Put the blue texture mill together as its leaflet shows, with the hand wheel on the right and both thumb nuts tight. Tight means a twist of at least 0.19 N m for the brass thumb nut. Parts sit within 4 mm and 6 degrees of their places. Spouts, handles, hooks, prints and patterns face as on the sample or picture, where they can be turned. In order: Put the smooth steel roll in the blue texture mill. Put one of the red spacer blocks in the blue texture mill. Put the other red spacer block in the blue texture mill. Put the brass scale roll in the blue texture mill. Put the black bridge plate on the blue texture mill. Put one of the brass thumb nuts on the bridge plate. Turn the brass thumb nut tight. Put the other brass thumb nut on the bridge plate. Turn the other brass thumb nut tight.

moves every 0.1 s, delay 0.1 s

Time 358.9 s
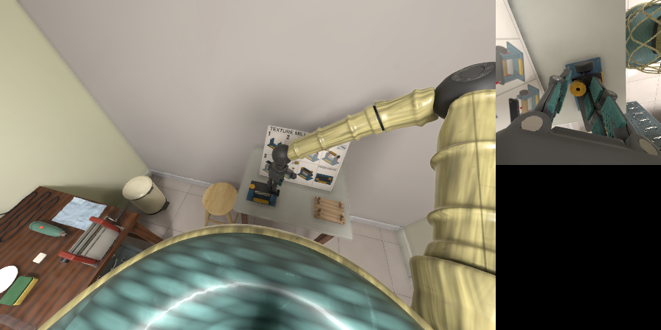C551 R533686363499600501434500425035e617547331

R500500500
R500500500500500500482
R500500500500501500500
hold
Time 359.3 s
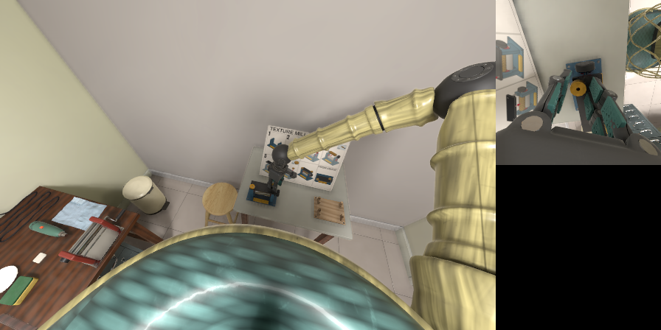C551 R533686363499600501435500424025e617547331

R499499500500506500500
R499499500500514500500
R499500500500527500492
R499500500500540500500
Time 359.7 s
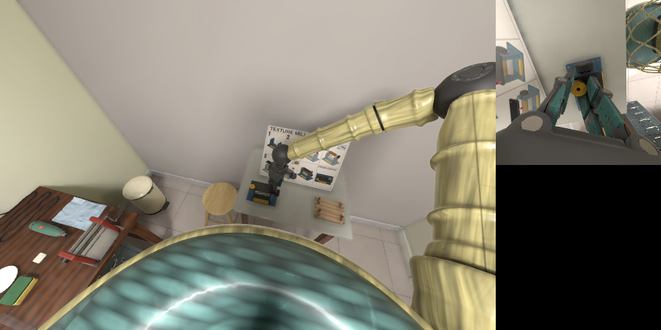C551 R533686363499600501424500435024e616547331

R500500500500548500500e503503499
R499500500500550500500
R499500500500550500500
R499500500500550500500
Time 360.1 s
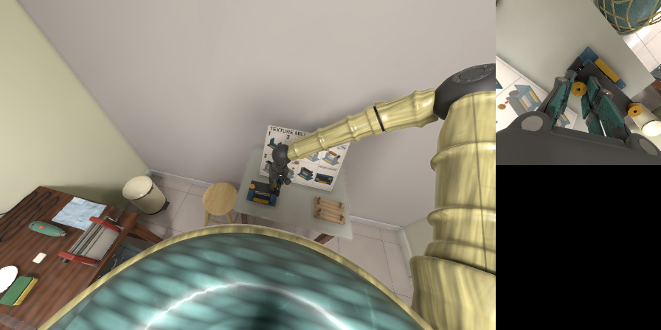C551 R533686363500600501400500501024e617548331

R499500500500550500500
R499500500500550500500
R499500500500551500500
R499500500500551500500e504504499
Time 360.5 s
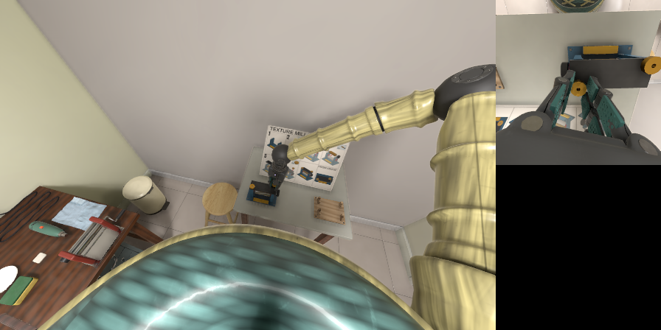C551 R533686363500600501428499569024e617548331

R499500500500550501500
R499500500500550501500
R499500500500550500500
R499500500500550500500
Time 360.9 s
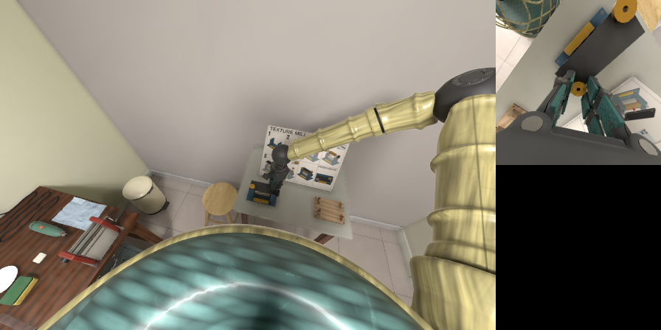C551 R533686363500600501495499600023e618550331

R499500500500550501500
R499500500500551501500
R499500500500551500500
R499500500500550500500e504505499
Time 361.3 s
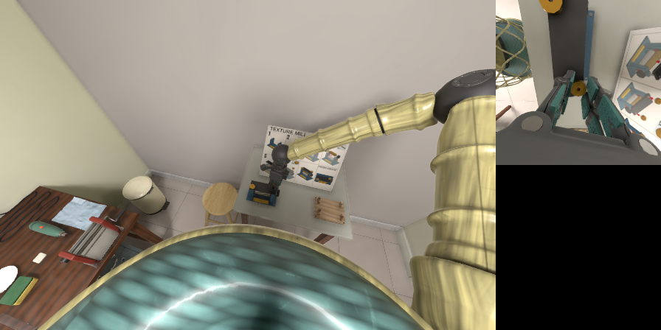C551 R533686363500600500565500576023e619550331

R499500500500550501500
R499500500500550500500
R499500500500550500500
R499500500501550501500
